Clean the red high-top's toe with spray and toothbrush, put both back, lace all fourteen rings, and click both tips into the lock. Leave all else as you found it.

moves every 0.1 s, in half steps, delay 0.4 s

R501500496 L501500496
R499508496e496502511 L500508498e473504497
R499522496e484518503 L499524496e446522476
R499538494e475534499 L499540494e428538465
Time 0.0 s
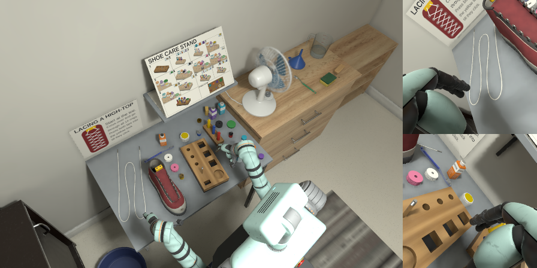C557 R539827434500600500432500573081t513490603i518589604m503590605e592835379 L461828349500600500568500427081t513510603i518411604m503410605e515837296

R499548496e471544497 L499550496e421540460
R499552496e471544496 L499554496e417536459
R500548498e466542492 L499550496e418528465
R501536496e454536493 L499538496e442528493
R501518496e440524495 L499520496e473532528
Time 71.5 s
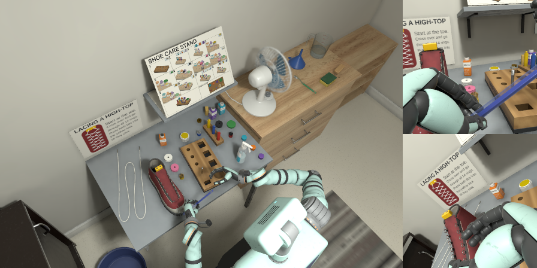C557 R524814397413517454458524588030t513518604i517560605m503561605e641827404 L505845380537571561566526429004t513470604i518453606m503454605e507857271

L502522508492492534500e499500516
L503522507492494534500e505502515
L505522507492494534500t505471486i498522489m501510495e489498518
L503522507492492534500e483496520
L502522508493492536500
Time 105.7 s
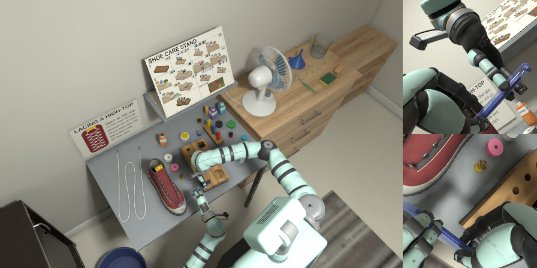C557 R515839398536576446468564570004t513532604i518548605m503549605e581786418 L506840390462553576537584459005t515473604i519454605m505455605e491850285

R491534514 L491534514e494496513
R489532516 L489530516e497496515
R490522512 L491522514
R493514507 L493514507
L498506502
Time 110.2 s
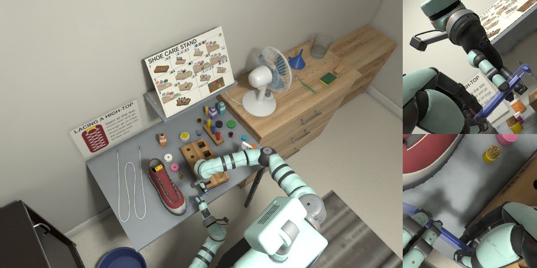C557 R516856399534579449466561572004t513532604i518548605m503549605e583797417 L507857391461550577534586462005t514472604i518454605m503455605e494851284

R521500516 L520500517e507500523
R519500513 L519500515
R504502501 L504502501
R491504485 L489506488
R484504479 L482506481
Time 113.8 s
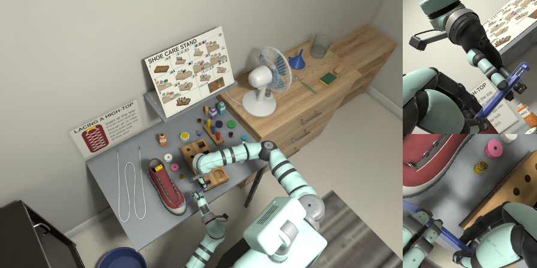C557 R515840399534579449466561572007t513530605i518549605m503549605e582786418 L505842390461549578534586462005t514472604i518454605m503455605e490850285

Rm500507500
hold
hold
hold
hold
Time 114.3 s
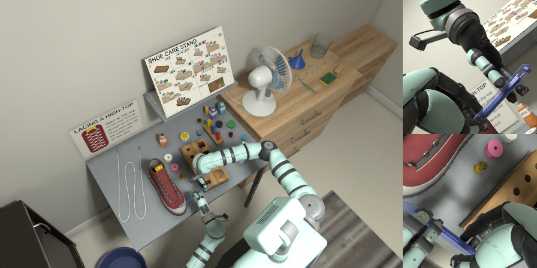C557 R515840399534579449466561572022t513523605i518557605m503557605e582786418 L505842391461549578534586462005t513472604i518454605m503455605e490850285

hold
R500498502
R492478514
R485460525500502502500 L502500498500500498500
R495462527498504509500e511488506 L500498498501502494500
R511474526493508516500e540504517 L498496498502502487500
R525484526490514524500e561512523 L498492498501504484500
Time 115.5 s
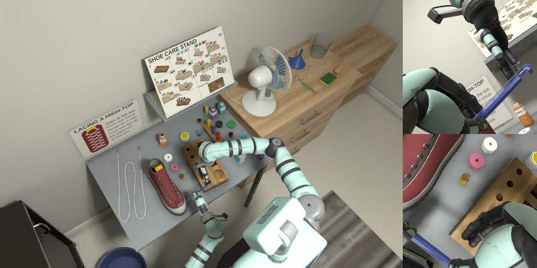C557 R516831407518580443463559571028t513519605i518560605m503560605e590785422 L505840390468553579542582462005t513472604i518454605m504455605e490850284

R499494494489516527500 L487482494503508465500
R498494492489516527500 L489482494503510465500e487492494
R498494492487514527500 L491482496503510465500e483490497
R499494494487514527500 L491482498503508465500e485492499
R501494494489516527500 L489484496503508465500
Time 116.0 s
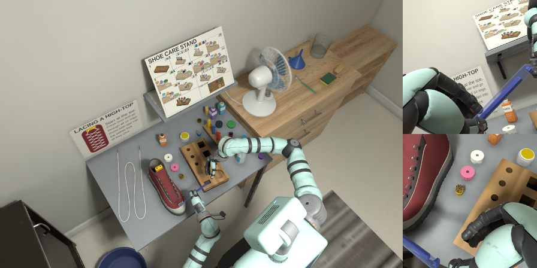C557 R521829410486573433458556571028t513519605i518560605m503560605e610791425 L503836390489557581561569460005t513472604i518454605m504455605e490850282

R501496494489516527500 L489484496503508465500
R498496492489514529500 L489484496501508465500t502481493m500509496
R498494490489514529500 L489484496503508465500
R498496492489514527500 L489484496503508465500
R497496493489516527500 L491486496503510465500e475486499
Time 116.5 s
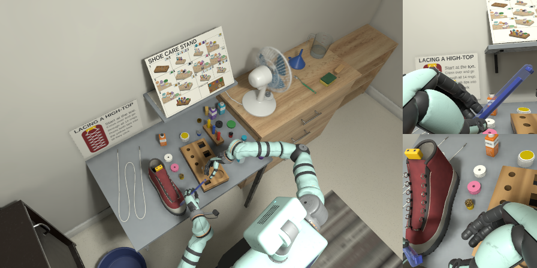C557 R519826409459559430454553571028t513519605i518560605m503560605e622799423 L501831390516554583577546456005t513472604i518454605m504455605e486848279

R494494489489516527500 L489490498503510463500e475484497
R491494485489514527500 L489494498501508465500e479486496
R489496486489514529500 L491494496501508465500
R489496486487516529500 L489494496503508465500
R489496486487516529500 L489494498503508465500
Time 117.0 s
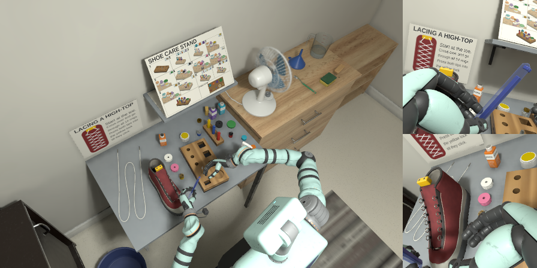C557 R518824407436537433451548573028t513519605i518560605m503560605e630808419 L499826389540542581584518449005t513472604i518454605m503455605e482846278

R489496484489514527500 L491494498503510465500
R489496486489514527500 L491496498503510465500
R489496486489516529500 L491496498503508465500
R489496486489516529500 L491496498503508463500
R489496486489516527500 L491494498501508465500
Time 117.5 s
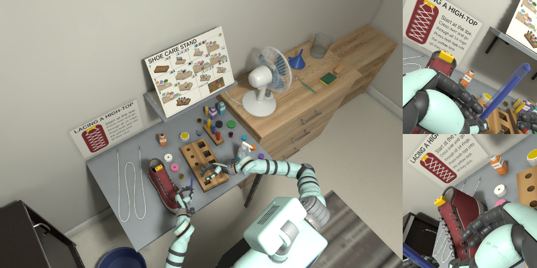C557 R514821404421511440449543575028t513519605i518560605m503560605e633823411 L497823389558523578581490443005t513472604i518454605m503455605e478843275

R485496485490514524500 L493496497502508469500m502509495
R480494483492512520500 L495498497503506475500
R470492479494506511500 L495500497501504485500
R463490477 L500500498m499508496
R475494485
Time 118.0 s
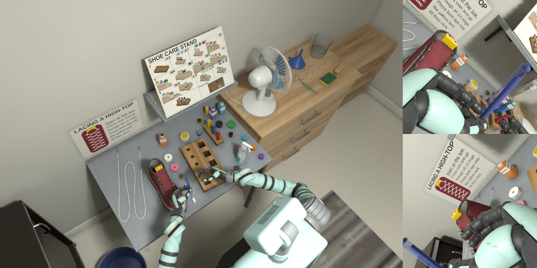C557 R510818401414484452450538578028t513519605i518560605m503560605e629841394 L495821389568499573569466436005t513472604i518454605m503455605e474840273

hold
hold
hold
Lm501509495
hold
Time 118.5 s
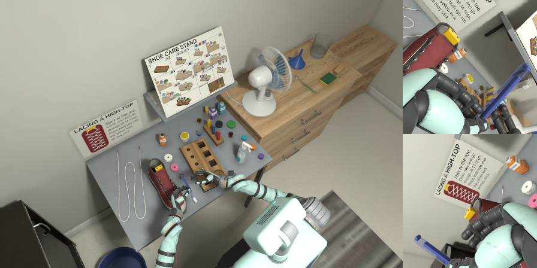C557 R503816397413476456450537578028t513519605i518560605m503560605e619849384 L494820388570492571563460434005t514473604i518454605m503455605e472838272

L504502499
hold
hold
hold
R488500490498500500500
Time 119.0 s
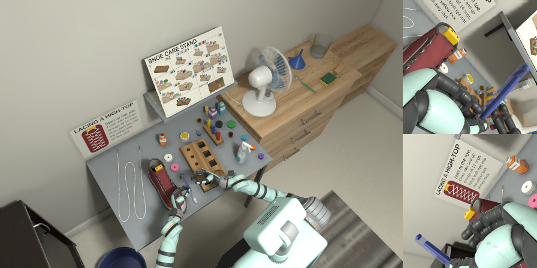C557 R503816397413476456450537578028t513519605i518560605m503560605e618849384 L494820388570492571563460434005t514473604i518454605m503456605e472838272

R476498482496498503500
R474496483
R477494484
R479494486
R484496489
R493498493
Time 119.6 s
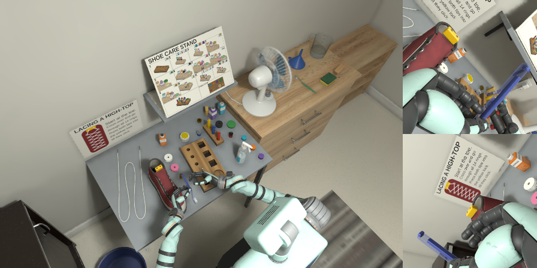C557 R500815395414475456449538577028t513519605i518560605m503560605e615850383 L495820388570492571563460434005t514473604i518454605m503456605e472838272

hold
hold
hold
hold
R500500500506492491500t500503500i500498500m500498500
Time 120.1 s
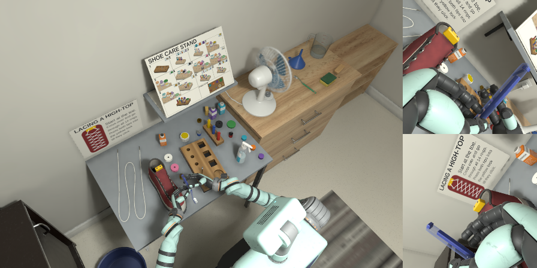C557 R495814392414475456449538577028t513519605i518560605m503560605e609851380 L495820388570492571563460434005t514473604i518454605m503456605e472838272

R500498502511486482500t500506500i500496500m500496500
R500498502508490486500
R502500500503496495500t500505500i500496500m500496500
Rt500504500i500496500m500496500
Rt500504500i500496500m500496500
Rt500504500i500496500m500496500
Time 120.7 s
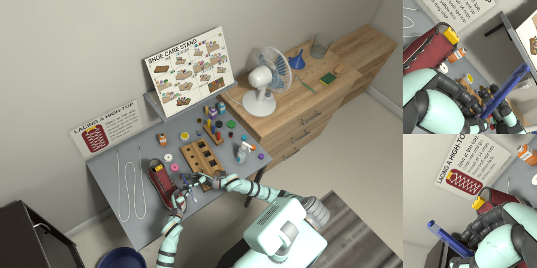C557 R495814392415484449448538576022t513523605i518557605m503557605e610847387 L495820388570492571563460434005t514473604i518454605m503456605e472838272

Rt500504500i500496500m500496500
Rt500504500i500496500m500496500
Rt499500500i500501500m500496500
Ri500501500m500495501
Rt500508497i500495498m501499499
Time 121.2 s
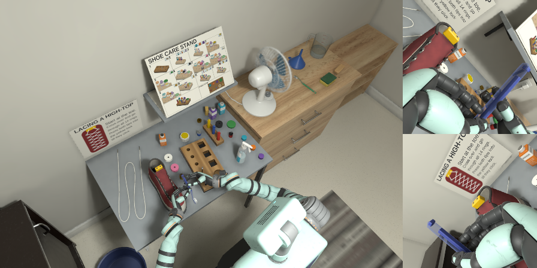C557 R495814392416485449447538576011t513529605i518552605m503551605e610846389 L495820388570492571563460434005t514473604i518454605m503456605e472838272

Rt502517494i499489497m501497498
Rt502522491i499486495m501495496
hold
Rm500494497
Lt500485495i499508496m501507496
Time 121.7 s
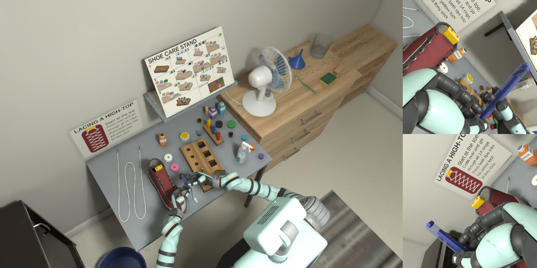C557 R495814392416485449447538576007t513530605i518550605m503549606e610846389 L495820388570492571563460434005t514473604i518455605m503456605e472838272

Lt500495499i499503499m500502499
Lt500501500i500499500m500499500
Lt500501500i500499500
Lt500502500i501498500m500498500
Lt500502500i500498500m500498500
Lt500505500i500493500m500493500
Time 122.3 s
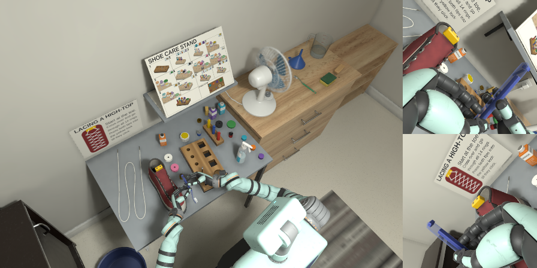C557 R495814392416485449447538576005t513531604i518550605m504549605e610846389 L495820388570492571563460434007t514474604i518454605m503455605e472838272

Lt500508500i500489500m500487500
Lt499506500
Lt499502500i500494500
hold
hold
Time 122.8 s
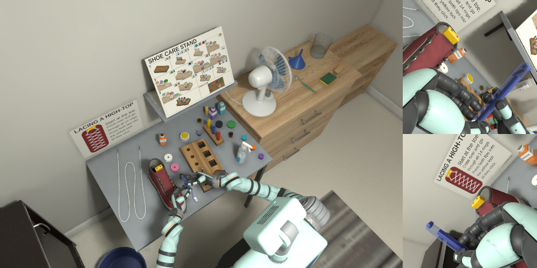C557 R495814392416485449447538576005t513531604i518550605m504549605e610846389 L495820388570492571563460434016t513478604i518449605m503450606e472838272

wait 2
L499500496
L482502479
R502502500502500500500 L464504462
R501502504507498495500t503519493 L459500457493498505500e463454456
R502506510513494491500 L460494461486496511500e463450465
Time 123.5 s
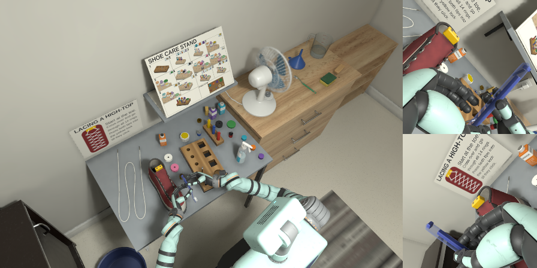C557 R495814392416485449447538576005t513531604i518550605m504549605e610846389 L495820388570492571563460434028t513481604i518441605m503440606e472838272

R503508518520492486500 L461488465481492516500e462446473
R505510524525492483500 L461484469476490521500e462440481
R505512526527492481500 L462482471474492523500e461434487
R507510523527490481500 L462482473474492521500
R505510524527490481500 L460494481474492521500
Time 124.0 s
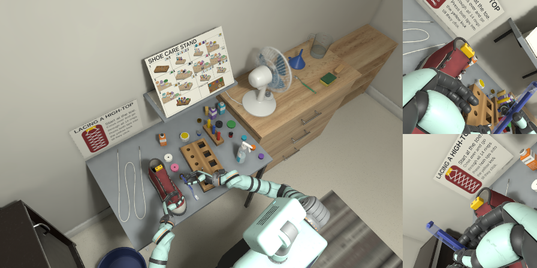C557 R495815394417493445447535577005t513531604i518550605m504549605e611843393 L484820379568502573567459438028t513481604i518441605m503440606e465830262

R503510526527492481500 L452504493476492521500
R505508527527490481500 L446516506477492519500
R505510527527490481500 L442524515477494519500
R503508528529490480500 L441528520477494519500
R503508526528490478500 L441530520479492518500
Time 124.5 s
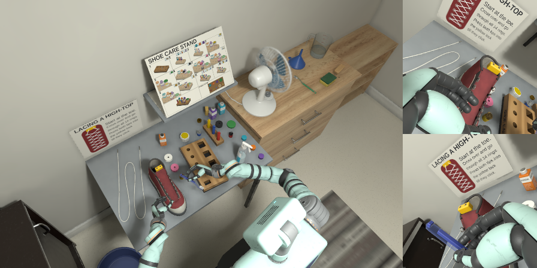C557 R496818401423523440446525580005t513531605i518550605m504549605e612830407 L472817372558533574580461455028t513481604i518441605m503440606e456813257

R505508524528490478500 L443528519479492518500
R505508526529490480500 L443528519479492518500
R505508526529490480500 L443528519479492518500
R503510526528492478500 L443530521479492518500
R503514528528492478500 L449534522477492519500
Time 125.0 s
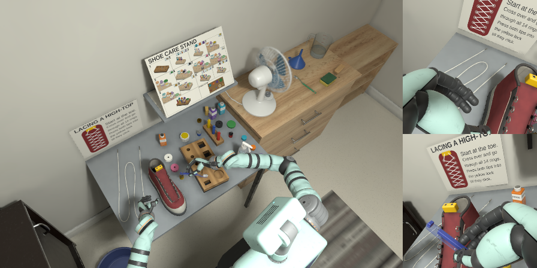C557 R497822409436552444442515580005t513531605i518550605m504549605e611817416 L455825377546557568589468468028t513481604i518441605m503440606e452806265

R504518530527490481500 L460538524477490519500
R505524534527490481500 L473542528478490521500
R505526536529490480500 L483548530478492523500
R505528538529490480500 L488550531478492521500
R505530538529492480500 L488550531476490521500
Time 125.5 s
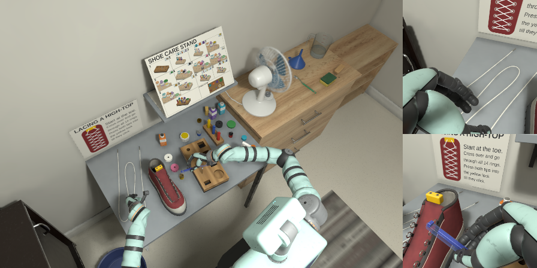C557 R498826417453577456436505577005t513531605i518550605m504549605e607806421 L438834383530577556595477480028t513481604i518441605m503440606e451805277

R505530538529492480500 L488552531476490521500
R505528534527492481500 L489548529479492520500
R504516520516494489500 L495530517489496514500
R503506504 L503510506
R502502498502500500500
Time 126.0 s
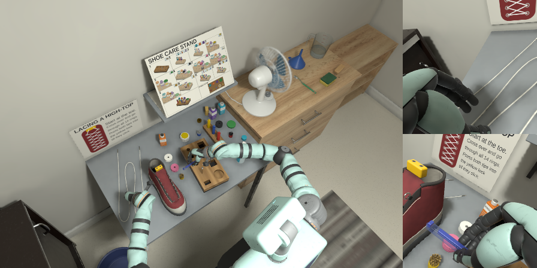C557 R499834428473593476429498571005t513531605i518550605m504549605e603802422 L432848391510592538599493492028t513481604i518441605m503440606e454808294

R501500496 L504502497500500500500
L502502498
hold
Lt500503500i499495501m500504498
Lt500512502i498486502m501515488
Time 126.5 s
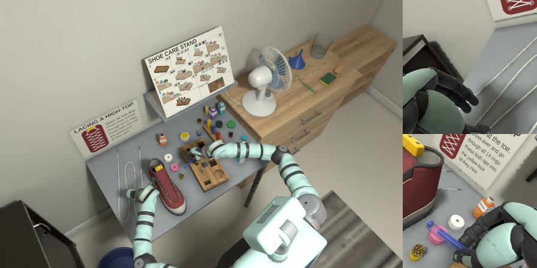C557 R500837433481597484427497568005t513531605i518550605m504549605e601801421 L431853394502595531600500494028t513481604i518441605m503440606e458809303

Lt500522500i496477500m501523473
Lt501525499i496476498m502518465
Lt501519497m501508473
Lt500511498i498492498m501500484
Lm500500492
hold
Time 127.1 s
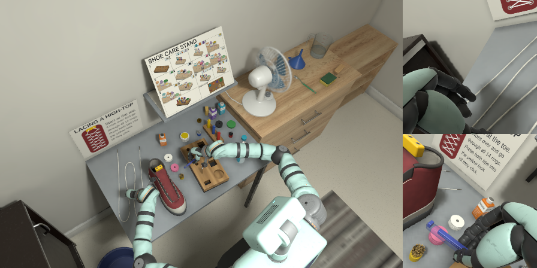C557 R500837432481597484427497568005t513531605i518550605m504549605e601801421 L431853394502595531600500494038t512491606i516427607m504455593e458809303

B501500500
B507500502
B518499505
B531498507
B541497509
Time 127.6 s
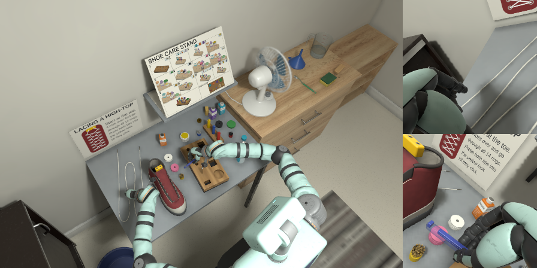C557 R500837433481597484427497568005t513531605i518550605m504549605e601801421 L431853394502595531600500494061t513511603i513411604m505463563e458809303

B548497512
B551498513
B549498513
B544498511
B537498509
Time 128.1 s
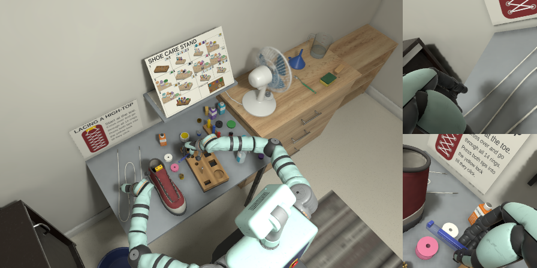C557 R490838443481597483426497567005t513531605i518550605m504549605e591801432 L421855403501595530600500496061t513511603i513411604m505463563e450809310

L507500497 B526498506
R503500493 B513499503
L508496490
L512492488
hold
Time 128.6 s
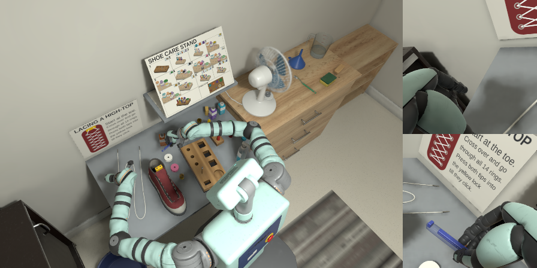C557 R468837458482597483423496563005t513531605i518550605m504549605e572800454 L402853414500595531600500501061t513511603i513411604m505463563e434809322

hold
hold
hold
hold
L507496493
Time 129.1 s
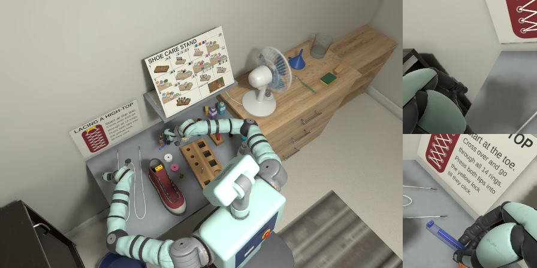C557 R466836459482597484422496563005t513531605i518550605m504549605e570800456 L400852415499595532600500501061t513511603i513411604m505463563e432809324

hold
Lt500499500i500501500
R492520500 L504504499t500494501i500506501
R476546501 L505508503t500491499i500511497
R468560502500502500500 L505512505t500488495i500515490
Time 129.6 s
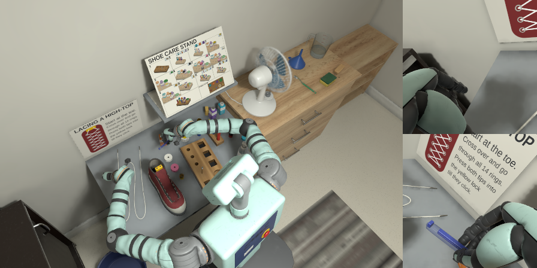C557 R466837459482597483422496563005t513531605i518550605m504549605e570800456 L399853416499595531600500501061t513511603i513411604m505463563e432809324

R466560503 L507512505t500487488i500513487
R467560500 L507510505500498500500t500489488i500510490
R467560500 L507512505t501489491i501510495
R475556497 L507516507t501489496i501510499
R486552491500502500500 L506520511500498500500t501490499i501512500
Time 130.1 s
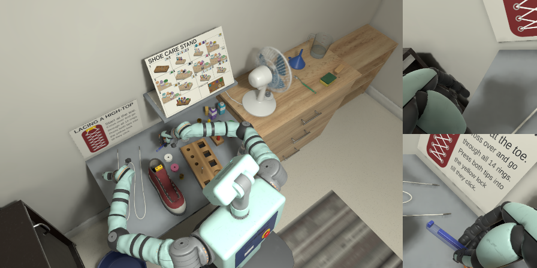C557 R461845460482597483422497563005t513531605i518550605m504549605e565804454 L400855417499595531600500501045t513501603i513424601m505463563e433810325

R493548487 L507524515t501489499i501508500
R497544486 L507524515500498500500
R500534488 L508520511i501503500
R502520491 L507514507t500499500
R505510493 L509512504t500503499i501506498m500500499
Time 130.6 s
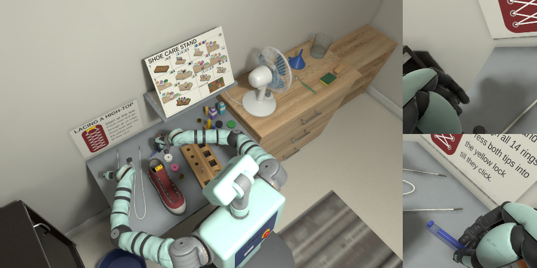C557 R452861461482597482423498564005t513531605i518550605m504549605e556812447 L400859420499595531600500503019t514484591i514441592m505463563e435811329

R507508495 L509510502500498500500t500502500i500501500m501500500
R507508495 L507510505t500500499i500501500
R507508495 L507512503t500495499i500503499m500500499
R507506493 L508508500t500498500i499499500m499500500
Lt500499500i500501499
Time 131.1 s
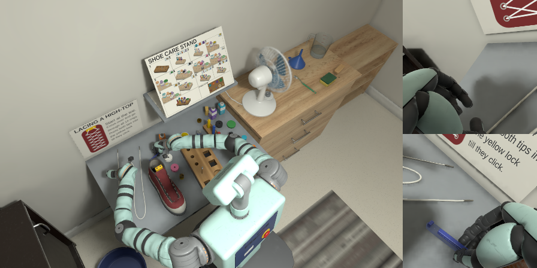C557 R450869459482597483423497564005t513531605i518550605m504549605e553815444 L400865424499595531600500504009t514477590i515447591m505463562e438813334

Lt500499501i499498501m500500501
L505500493
Rt502516493i500488495 Li500498501
Rt501507498i500495498m500497499 Li500499500
Rt500499500i499500500m500501500
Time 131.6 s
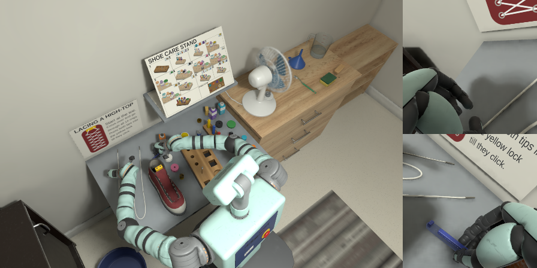C557 R451871460482597483423497564005t513531605i518550605m504549605e553816443 L401867426498595531600500504006t514475590i515449591m505463562e439814336

R507500495i499502500
Rt500499500i500502500m500502500
Rt500499500i500503500m500503500
Rt500497499i500504500m500505500
Rt500491499i500507500m500509500
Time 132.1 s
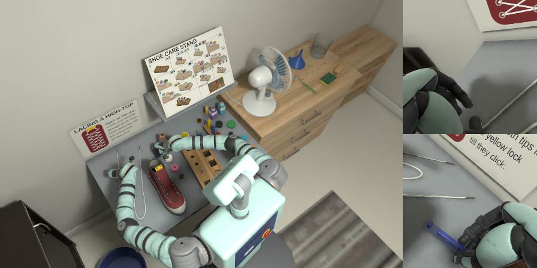C557 R450871459482597483423497564008t513529605i518550605m503549605e553816443 L401867426498595531600500504006t514474590i515447591m505463562e439814336

Rt500493500i500504500m500510501
Rm500509501
R507500493m500506501
hold
hold
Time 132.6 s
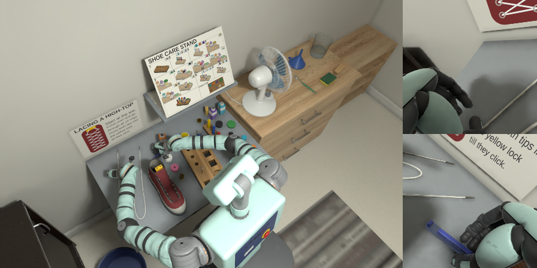C557 R451871460482597483423497564019t513524604i518556605m504556604e553816443 L401867426498595531600500504006t514474590i515447591m505463562e439814336

R507494495 L507504495500496498500
R507484495m500501501 L507512497498492498500
R507476497m500497500 L509514496498490498500
R507472497m500495500 L511514496498490500500
R509462496500500500500 L511512496500492500500
R512450498 L512512498
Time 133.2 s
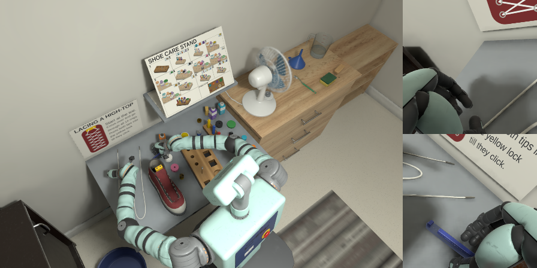C557 R451871460482597483423497564027t513521605i518557605m504563605e553816443 L401867426498595531600500505006t514474590i515447591m505463562e440814337

R513442502e481468508 L514512497
R513438502 L514510497
R527436495500502500500 L512508498
R548436485500504502500 L514504497
R561440478500504502500 L516502497
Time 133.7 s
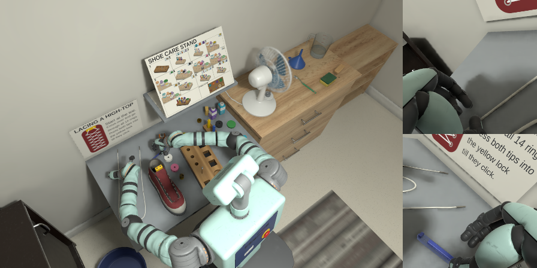C557 R452861460482597483423496564024t513521605i518557605m504558606e555812446 L401872426496596529599500513006t514474590i515447591m505463562e443815340

R566440475500506502500 L516500497
R565444467502508500500 L516498499
R558448454502508500500 L516500499
R551454437500508502500
R544462420500508502500 Lt500501501
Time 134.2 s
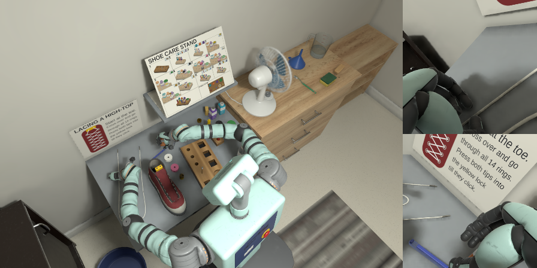C557 R461844459479597485425494566024t513521605i518557605m504558606e565805454 L401875426496596529599500514006t514474590i515447591m505463562e444816341

R540466411500510500500e482486500
R539466409500510500500
R528476433500506500500 Lt500502501
hold
R502500491500500498500 Lt500502502
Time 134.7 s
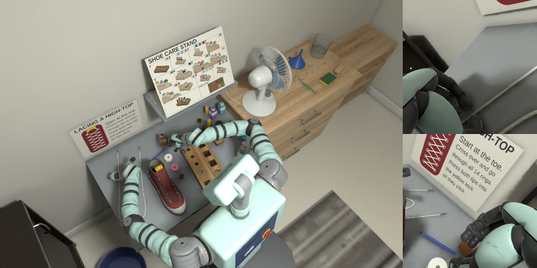C557 R476829445475596489431491572024t513521605i518557605m504558606e575800457 L401875426496596529599500514005t515473590i515447591m505463562e444817341

Lt500502502i500500501
hold
L511500496t500497501i500504501
Lt500496500i500505500
hold
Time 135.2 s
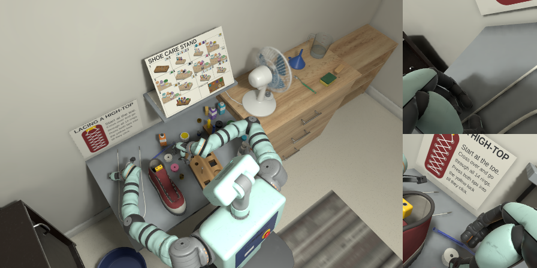C557 R481824433474596491435490575024t513521605i518557605m504558606e572797457 L401875426496596529599500514005t515473590i515447591m505463562e444816342

L514500497i501505500
Lt499498500i500505500
Lt499498500
L513498495t499497501i500504500
Lt500497501
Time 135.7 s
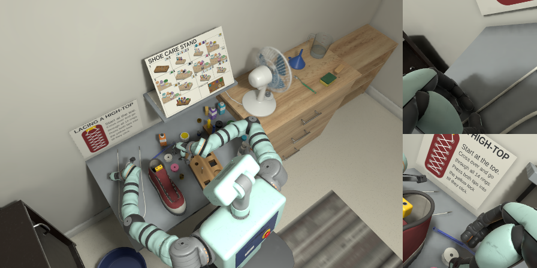C557 R481824433474596490435490575024t513521605i518557605m504558606e572797457 L401875426496596529599500514001t515471590i515451591m505463562e444816342

Lt500497501
L511500496t500496500i501505498
Lt500496500
Lt500500499i500501499
Lt500497498i501503497m500500499
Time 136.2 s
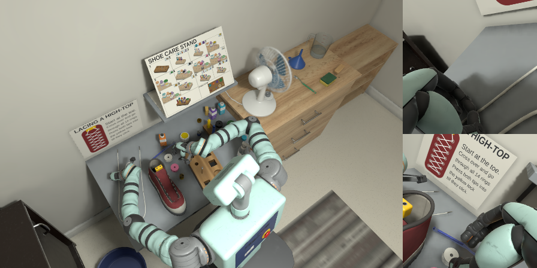C557 R481824433474596490435490575024t513521605i518557605m504558606e572797457 L401875426496596529599500514000t515467591i516457592m505463562e444816341

L511500496t500496498i501505497m500500497
L511498496
Lm500500497
Lm500500497
hold
Lm500500497
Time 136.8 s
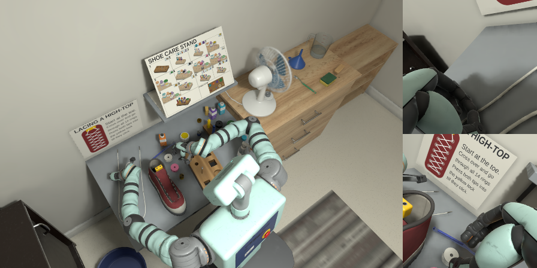C557 R481824433474596490435490575024t513521605i518557605m504558606e572797457 L401875426496596529599500514000t515467590i516457592m505463561e444816341

hold
Lm500500498
Lm500499498
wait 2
L511488496
L509480496
L509470496t500496498i501504497
L509464494t500497499i500503498m500501501
